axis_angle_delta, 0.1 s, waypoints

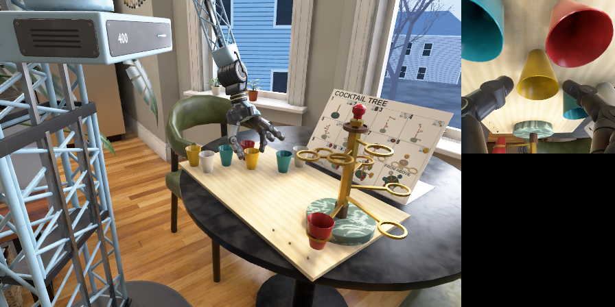R 403 424 85, 27 -26 -92, 76 64 4, 67, tips 0 -46 175, 30 125 157, 0 44 178, -30 125 157. Base. Camera 452 -563 513, -11 91 -41, 99 12 -1

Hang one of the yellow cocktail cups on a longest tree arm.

position: 0.0 0.0 -0.2; rotation: 0.89 0.38 0.25 0.3; gripper: 6.8; thumb: 0.0 0.0 0.0; index: 0.0 0.0 0.0; middle: 0.0 0.0 0.0; ring: 0.0 0.0 0.0
base: 0.0 0.0 0.0
